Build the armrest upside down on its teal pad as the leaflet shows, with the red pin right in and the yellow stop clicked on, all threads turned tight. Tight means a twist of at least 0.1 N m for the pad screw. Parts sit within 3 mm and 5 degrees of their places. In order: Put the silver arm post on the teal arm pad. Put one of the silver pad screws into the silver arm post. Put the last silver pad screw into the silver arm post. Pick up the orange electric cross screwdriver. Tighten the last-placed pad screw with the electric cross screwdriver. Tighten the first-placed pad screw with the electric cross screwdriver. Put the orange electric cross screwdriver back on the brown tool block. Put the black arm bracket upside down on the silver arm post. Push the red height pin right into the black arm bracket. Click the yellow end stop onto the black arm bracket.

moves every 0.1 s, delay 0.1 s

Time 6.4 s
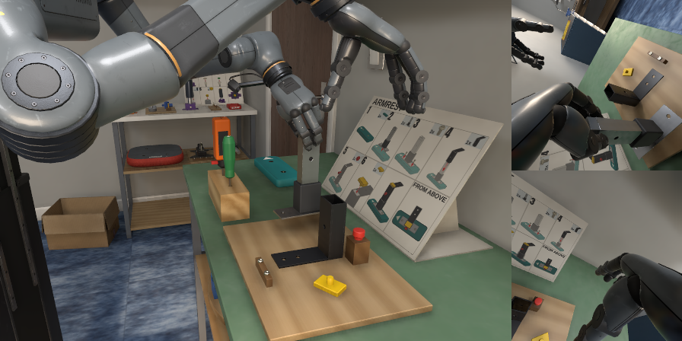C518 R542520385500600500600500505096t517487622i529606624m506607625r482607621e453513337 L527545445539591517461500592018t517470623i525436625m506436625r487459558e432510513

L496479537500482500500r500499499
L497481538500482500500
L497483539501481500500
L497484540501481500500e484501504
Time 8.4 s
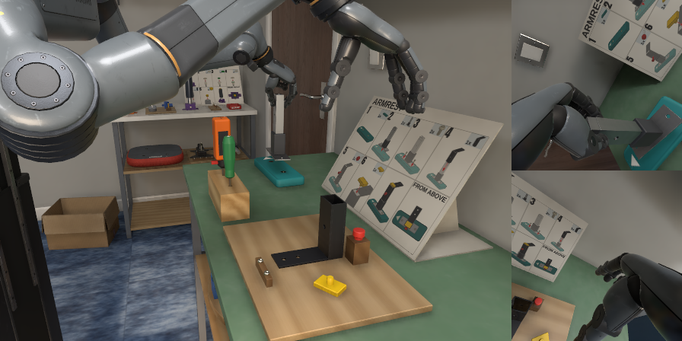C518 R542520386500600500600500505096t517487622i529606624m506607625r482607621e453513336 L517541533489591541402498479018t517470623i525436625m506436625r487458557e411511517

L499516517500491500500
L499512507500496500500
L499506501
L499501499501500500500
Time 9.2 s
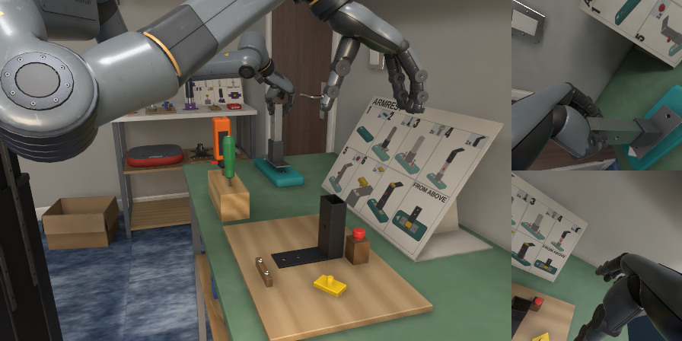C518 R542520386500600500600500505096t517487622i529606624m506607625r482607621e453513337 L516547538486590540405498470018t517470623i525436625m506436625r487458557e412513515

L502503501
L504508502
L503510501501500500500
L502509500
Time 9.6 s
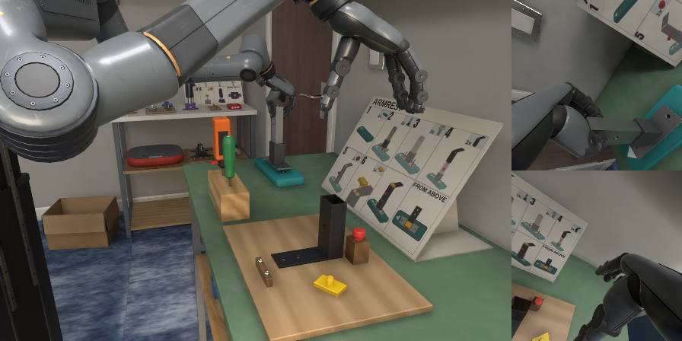C518 R542520386500600500600500505096t517487622i529606624m506607625r482607621e453513336 L518550539486590541405498470018t517470623i525436625m506436625r487458557e412513515

L501506500
hold
hold
hold
hold
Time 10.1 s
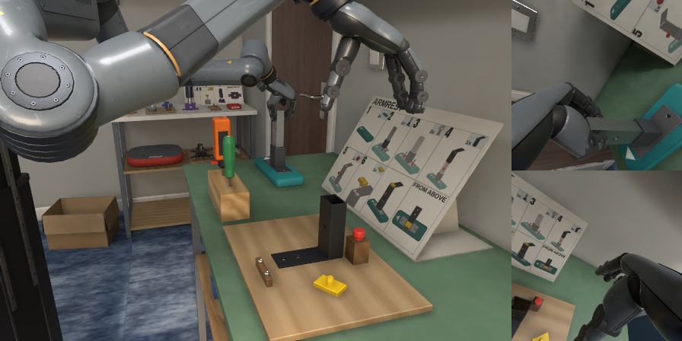C518 R542520386500600500600500505096t517487622i529606624m506607625r482607621e453513337 L518552539486590541404499470018t517470623i525436625m506436625r487458557e413513515

L500500499
L500501499
L500503499
L500506499
L500499499
hold
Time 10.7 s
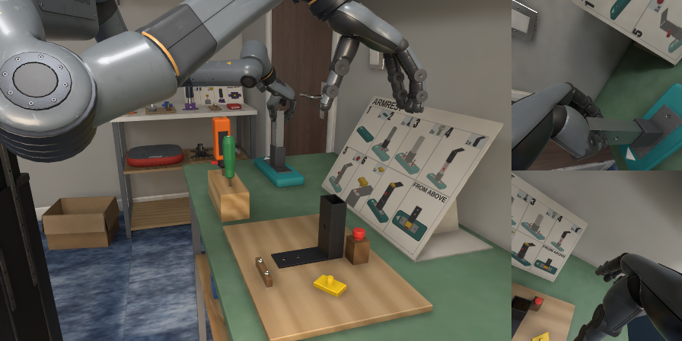C518 R541519385500600500600500505096t517487622i529606624m506607625r482607621e453513337 L518552538486590541405499470018t517470623i525436625m506437625r487458557e413513514

L501499501
hold
hold
hold
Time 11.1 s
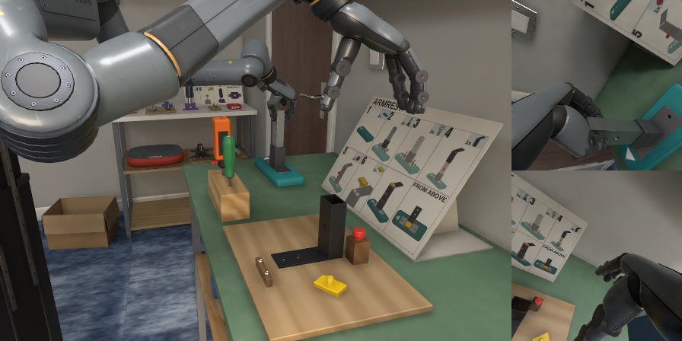C518 R542520385500600500600500505096t517487622i529606624m506607625r482607621e453513336 L518552538486590541404498470018t517470623i525436625m506437625r487458557e413513514

L499498500500501499500
hold
L500498499500501500500
L500499499500501500500
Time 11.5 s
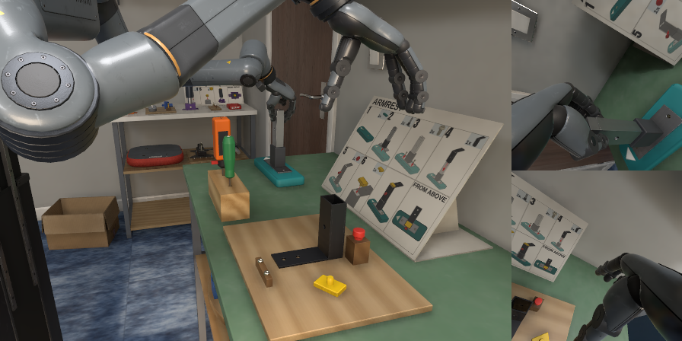C518 R542520386500600500600500505096t517487622i529606624m506607625r482607621e453513337 L518552539487590541404499472018t517470623i525436625m506437625r487458557e412513515

hold
L499499499
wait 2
L499498500
L499497500
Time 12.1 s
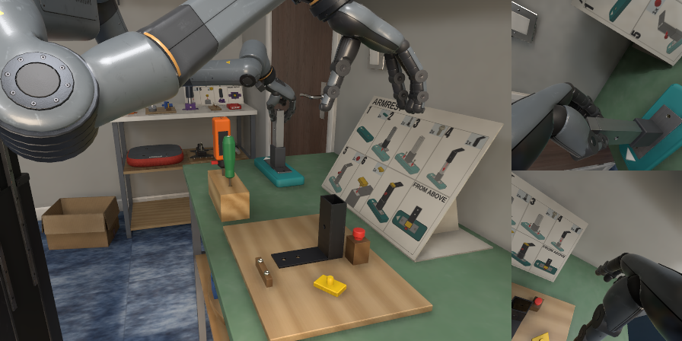C518 R542520386500600500600500505096t517487622i529606624m506607625r482607621e453513337 L518552539487590541404499472018t517470623i525436625m506437625r487458557e412513515

L498498499
L498500499
hold
hold
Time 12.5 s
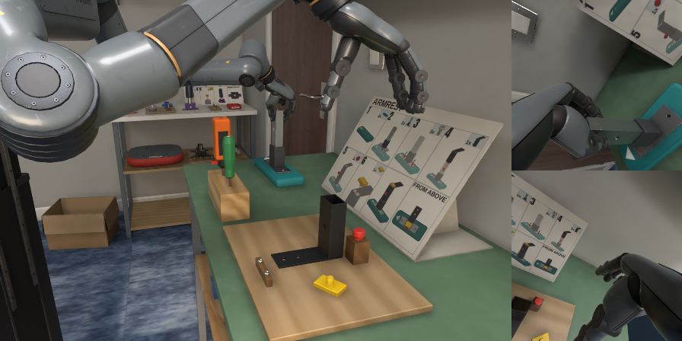C518 R542520386500600500600500505096t517487622i529606624m506607625r482607621e453513337 L517552538487590541404499472018t517470623i525436625m506437625r487458557e411513515

L500500500t504472489i499516494m500515493r500499500
Lt501490497i500506498m500505498r500499500
Lt500501500i500499500m500499500r500501500
Lt500501500r500501500
Lt500501500i500498500m500498500
Lt500501500i500498500m500498500
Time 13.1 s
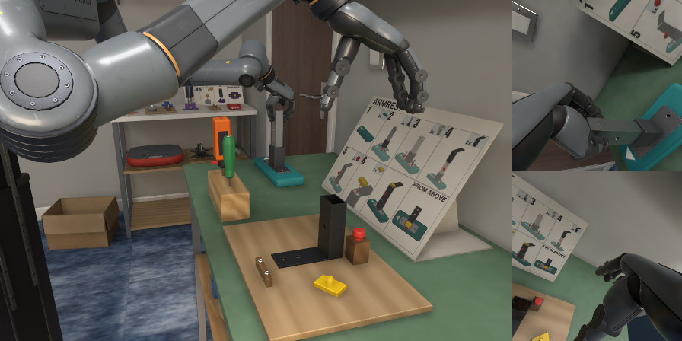C518 R542519386500600500600500505096t517487622i529606624m506607625r482607621e453513337 L517552538487590541404499472023t517474623i525435625m506435625r487458557e411513515

Lt500504500i501494500m500494500r500500501
Lt500509500i501492500m500492500r500501505
Lt500508500m500493500r500502506
Lt500504500r500502506
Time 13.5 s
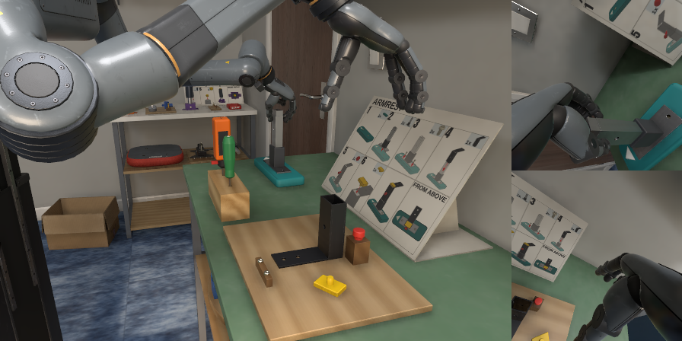C518 R542520386500600500600500505096t517487622i529606624m506607625r482607621e453513337 L517552539487590541404499472037t517480623i526427625m506427625r487459561e411513515

Lr500500505
Lt500499500
hold
Lr500500501
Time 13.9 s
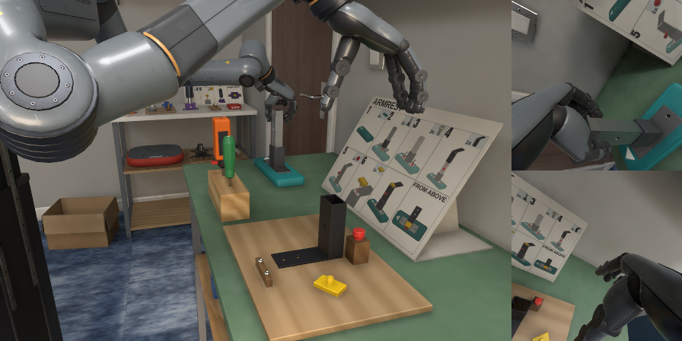C518 R542520386500600500600500505096t517487622i529606624m506607625r482607621e453513337 L517552539487590541404499472039t517481623i526426625m506426625r487459566e411513515

hold
L500496500r500500501
L500490500
L500480500
L500473500
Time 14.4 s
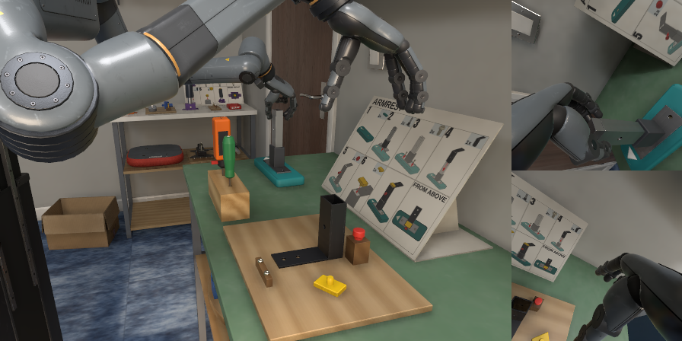C518 R542520386500600500600500505096t517487622i529606624m506607625r482607621e453513337 L517548538487590541404499472038t517481623i526426625m506426625r487460567e412513515

L500473500
L500480500
L500489500
hold
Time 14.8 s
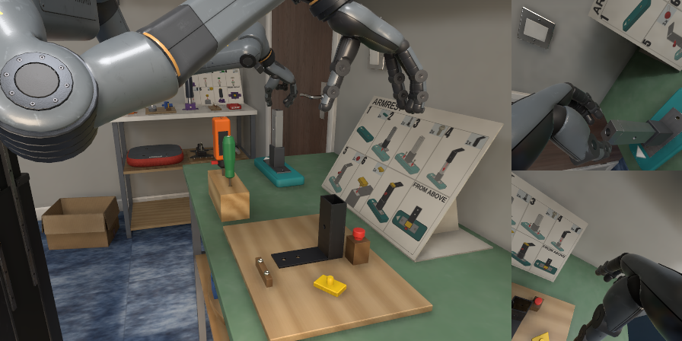C518 R542519386500600500600500505096t517487622i529606624m506607625r482607621e453513337 L517539538487590541404499472038t517481623i526426625m506426625r487459567e413511517

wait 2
Lt500501500i500498500m500501499
Lt500508502i501491502m500510495
Lt500519501i502480501m500521480
Lt500527499i503474499m500528462
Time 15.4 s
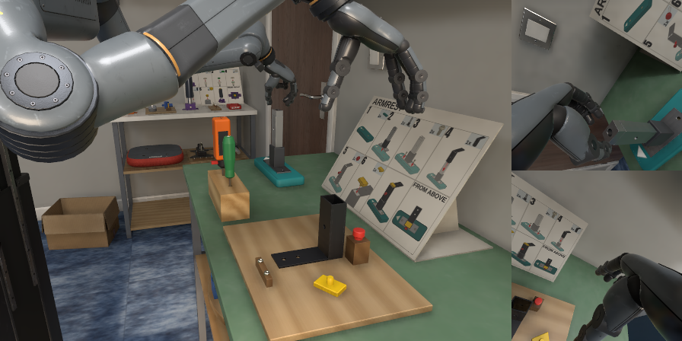C518 R542519386500600500600500505096t517487622i529606624m506607625r482607621e453513337 L517539538487590541404499472043t517485625i526420626m506432622r487459567e413511517

Lt500524497i502478497m500520458
Lt500516497m500508472
hold
Lm500500496
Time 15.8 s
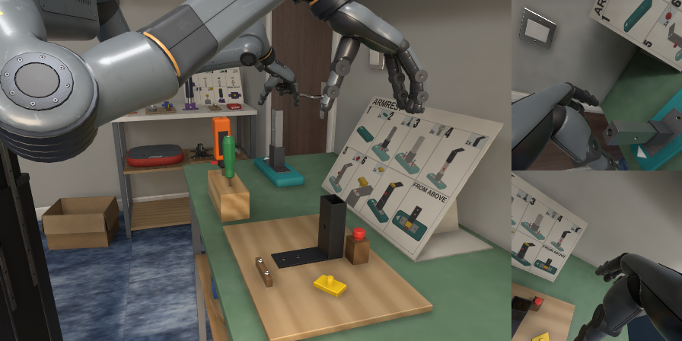C518 R542520386500600500600500505096t517487622i529606624m506607625r482607621e453513337 L517539538487590541404499472070t517512622i529395624m506456578r487459567e413511517

hold
L499501495500501500500t500495501i499510501
L498503486499503501500t500489502i498516501
L496505472498507501500t500489501i499515498
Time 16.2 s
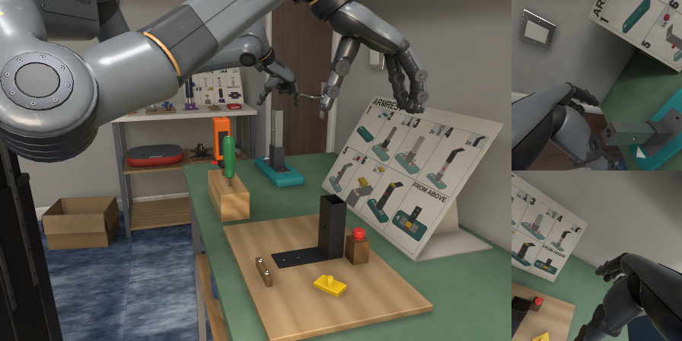C518 R542520386500600500600500505096t517487622i529606624m506607625r482607621e453513337 L517540536487590541403498474062t517508623i528404625m506456575r487459567e412512516

L495507458496511501500t500488500i499512492
L494508450496513502500t500489495i499512485
L493506448496513502500t500487487i499511487
L493503447495513502500t500488485i499510492e496503496
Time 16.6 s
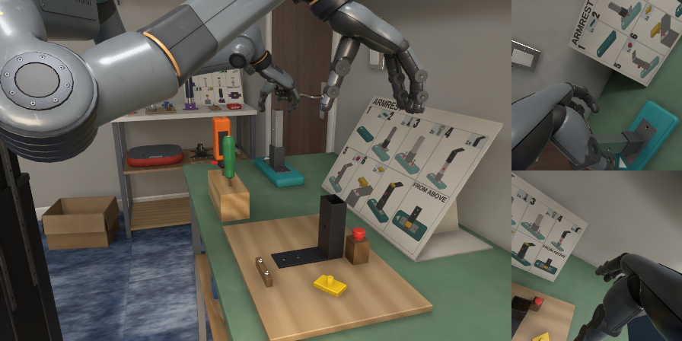C518 R542519386500600500600500505096t517487622i529606624m506607625r482607621e453513337 L515543516492592538400495492037t517492619i527422611m506456575r487459567e409514513

L493502447495514502500t500490489i499510498
L494501448495514502500t500490495i499505500
L494500447495513502500t500490498i499505499
L493499446495513502500t500495499i500504499
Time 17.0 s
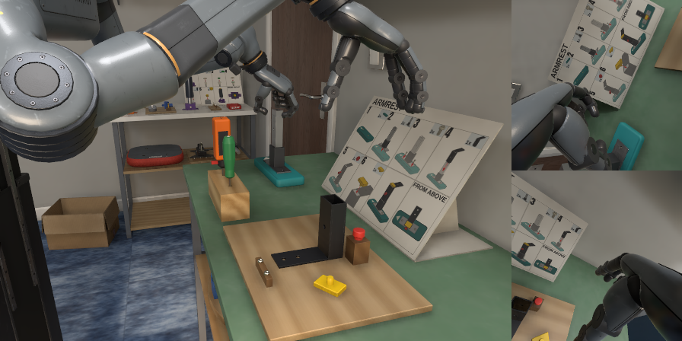C518 R542519386500600500600500505096t517487622i529606624m506607625r482607621e453513337 L513544493497595532401492512020t517479608i526430609m506456575r487459567e410516511

L493499446495514502500i500504500
L494500447495514502500t500499500
L494502446495514502500t500498500
L494504447495513501500t500496500
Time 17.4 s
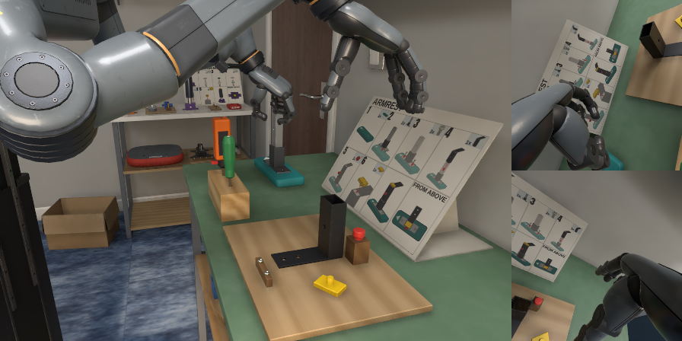C518 R542519386500600500600500505096t517487622i529606624m506607625r482607621e453513337 L510544469500596526406491533015t517476608i526434609m506456575r487459567e414518507

L493506447495513502500t500499499i500502499m500500499r500500499
L493508448495514502500t500498500i500500499r500501500
L494511448495514502500i500499500
L494515449495513502500
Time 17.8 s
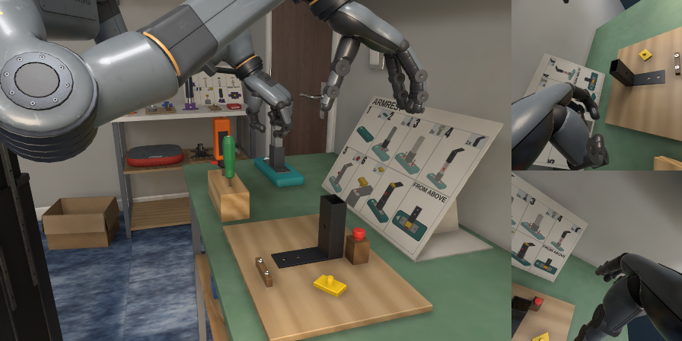C518 R542519386500600500600500505096t517487622i529606624m506607625r482607621e453513337 L508548446502598519415491551012t517474607i526434608m506456574r487460567e419521501

L494519451495513502500
L494522452495514501500m500500501r500499500
L494525454495514501500
L494528456495513502500
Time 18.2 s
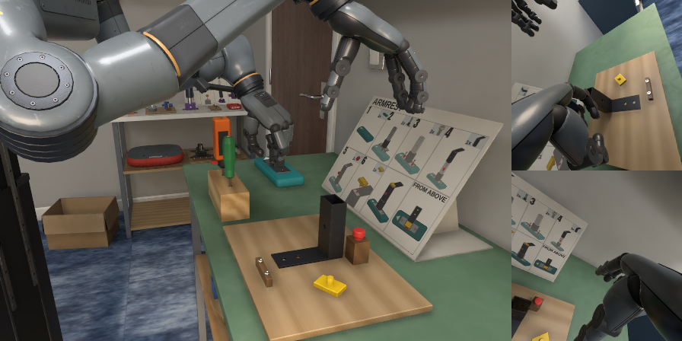C518 R542519386500600500600500505096t517487622i529606624m506607625r482607621e453513337 L506558425502599513427493568012t517473608i526434609m506456575r487460567e423522494

L495531457494513502500
L496534459494514501500
L496536461495514501500
L496537466495512502500
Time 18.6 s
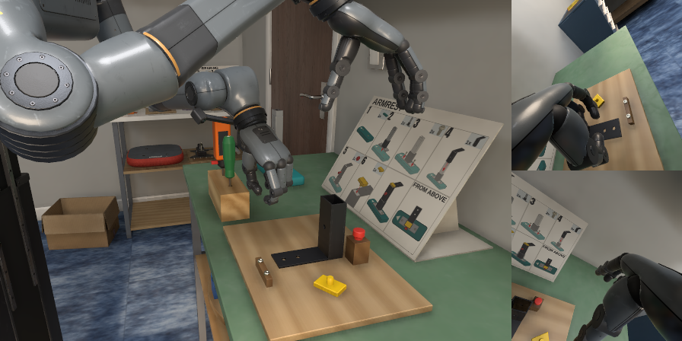C518 R542519386500600500600500505096t517487622i529606624m506607625r482607621e453513337 L504572407501600505443496582012t517473608i526434609m506456575r487459567e429523487

L496538470495511502500
L497533479497508501500
L499523490498504500500
L500513497
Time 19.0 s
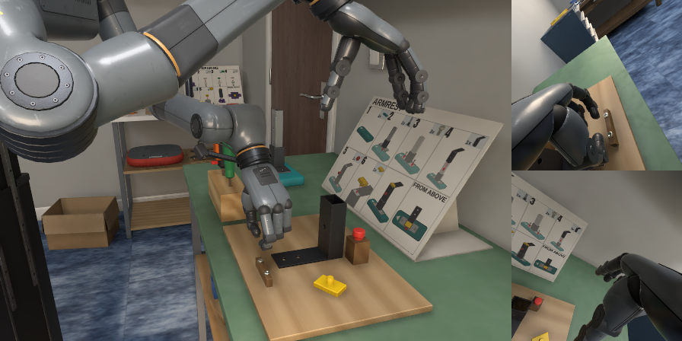C518 R542520385500600500600500505096t517487622i529606624m506607625r482607621e453513336 L503586397500600501453499588012t517473608i526434609m506456575r487459567e433523481

hold
hold
hold
hold
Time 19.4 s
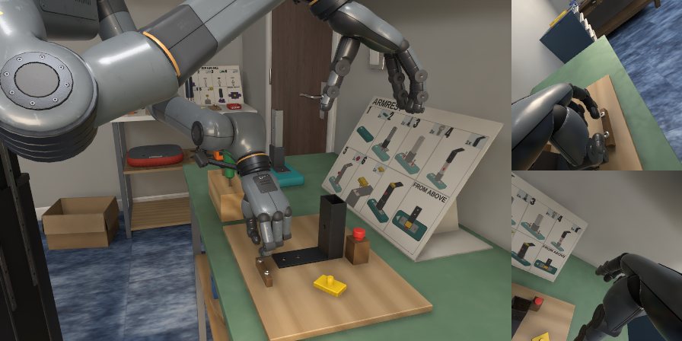C518 R542519386500600500600500505096t517487622i529606624m506607625r482607621e453513337 L503587397500600500453500588012t517473608i526434609m506456575r487459567e433523481

L500501500
L500504501
L500505501
L500505501
L501505500
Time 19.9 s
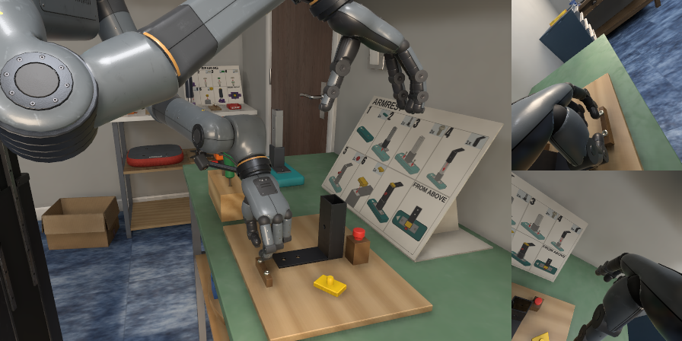C518 R542519386500600500600500505096t517487622i529606624m506607625r482607621e453513337 L503589398500600500453500588012t517473608i526434609m506456575r487459567e433523481

L501506500
L500505500
L500505501
L500506501500501499500
